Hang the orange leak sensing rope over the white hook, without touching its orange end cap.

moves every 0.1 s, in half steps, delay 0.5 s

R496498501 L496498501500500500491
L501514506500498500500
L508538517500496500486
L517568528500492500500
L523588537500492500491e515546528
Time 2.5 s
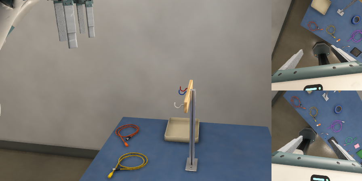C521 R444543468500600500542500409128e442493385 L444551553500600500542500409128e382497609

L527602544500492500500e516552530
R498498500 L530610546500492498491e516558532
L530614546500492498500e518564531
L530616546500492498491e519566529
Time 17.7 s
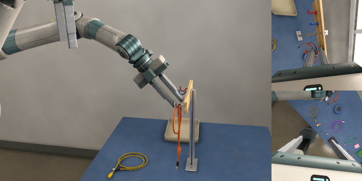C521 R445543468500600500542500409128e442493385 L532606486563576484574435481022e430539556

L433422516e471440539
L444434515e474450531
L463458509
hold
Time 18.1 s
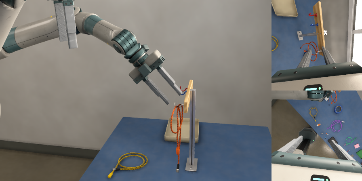C521 R445543468500600500542500409128e442493385 L528600487563576484574435481048e428534560

hold
hold
hold
hold
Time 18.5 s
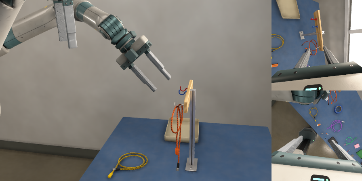C521 R444543468500600500542500409128e442493385 L517587490563576484573435481060e422522567

hold
hold
hold
hold
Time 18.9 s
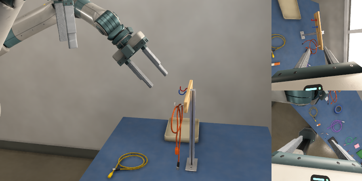C521 R445543468500600500542500409128e442493385 L515585491563576484574435481060e421520568

hold
hold
hold
hold
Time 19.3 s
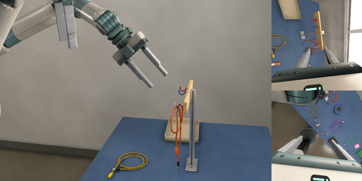C521 R444543468500600500542500409128e442493385 L515585491563576484574435481060e421520568

hold
hold
hold
hold
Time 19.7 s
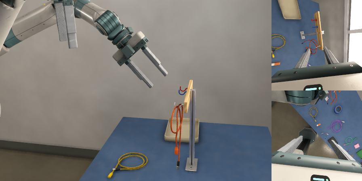C521 R445543468500600500542500409128e442493385 L515585491563576484574435481060e421520568

hold
hold
hold
hold
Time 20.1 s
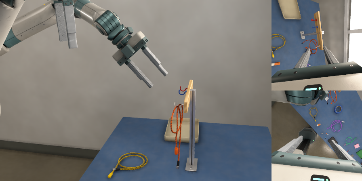C521 R444543468500600500542500409128e442493385 L515585491563576484574435481060e421520568

hold
hold
hold
hold
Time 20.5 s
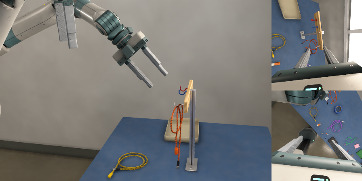C521 R445543468500600500542500409128e442493385 L515585491563576484574435481060e421520568

done
